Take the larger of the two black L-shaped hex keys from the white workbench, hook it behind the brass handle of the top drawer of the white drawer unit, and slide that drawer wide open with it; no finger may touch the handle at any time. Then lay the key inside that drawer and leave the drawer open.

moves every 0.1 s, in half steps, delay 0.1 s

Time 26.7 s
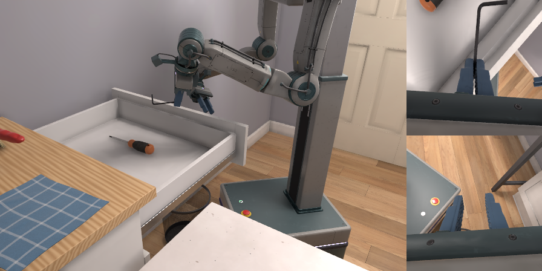C527 R508644587539555426435459436030e572587642 L478600499478594525495473596003e573584497

L446572388440512494500
L447584390441512496500
L448594392443512497500
L451596397446512497500
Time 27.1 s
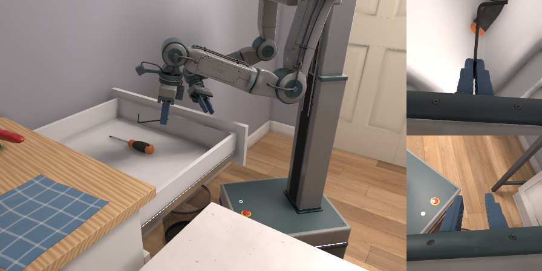C527 R508644587539555426435459436030e572587642 L469610481482598495501505600003e565582499

L458594416455510497500
L471588438467508498500
L484580466
L494568485
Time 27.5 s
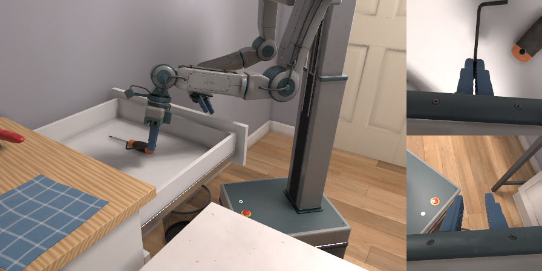C527 R508644587539555426435459436030e572587642 L462625467482594472506530595003e560581500

L498548496
L501530502
L501514502498500501500
hold
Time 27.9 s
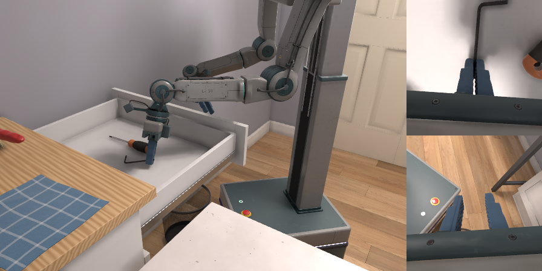C527 R508644587539555426435459436030e572587642 L460634465482593468507533594003e559581501

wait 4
L503500501
L502500499
hold
hold
L502500499500500500515
